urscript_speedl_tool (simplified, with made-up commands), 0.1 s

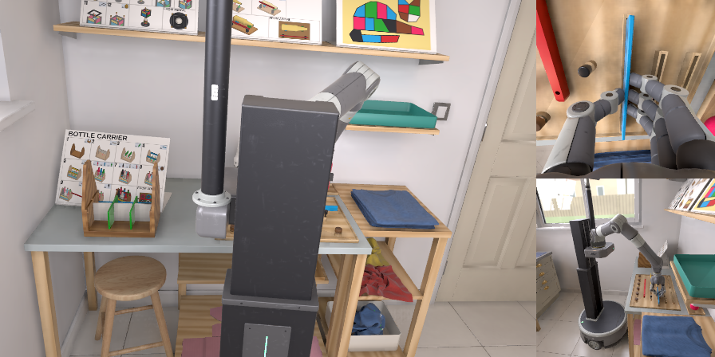R 250 769 1610, -1 100 9, -10 -9 99, 0, tips 0 -12 175, 30 11 178, 0 11 178, -30 11 178. Base. Camera 814, 3 38 92, 100 -9 0

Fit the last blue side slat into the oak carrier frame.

speedl(in_tool([0.000, 0.000, -0.003, 0.00, 0.00, 0.00]), a=5)
rq_move(254)
set_thumb([0.000, 0.000, 0.000])
set_index([0.000, 0.000, 0.000])
set_middle([0.000, 0.000, 0.000])
set_ring([0.000, 0.000, 0.000])
set_base([0.000, 0.000, 0.00])
